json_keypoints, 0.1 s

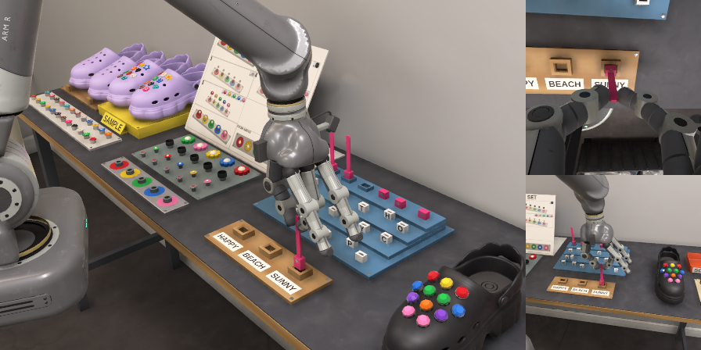R 508 -27 112, 2 -6 -100, 38 -92 6, 6, tips 0 -16 175, 30 106 171, 0 14 177, -30 106 171. Base. Camera 277 -920 666, 18 87 -45, 97 -23 -7
{"arm": {"points": [506.2, -19.6, 231.7, 503.2, -14.5, 111.2, 513.2, -38.6, 112.7], "thumb": [0.0, -15.8, 175.2], "index": [30.3, 106.1, 171.2], "middle": [0.0, 13.7, 177.1], "ring": [-30.3, 106.1, 171.2]}, "base": [0.0, 0.0, 0.000]}

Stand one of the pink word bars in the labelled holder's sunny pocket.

{"arm": {"points": [505.9, -20.6, 223.6, 504.1, -18.2, 103.2, 511.8, -36.6, 104.4], "thumb": [0.0, -12.8, 174.0], "index": [30.3, 106.0, 171.3], "middle": [0.0, 7.9, 175.0], "ring": [-30.3, 106.0, 171.3]}}
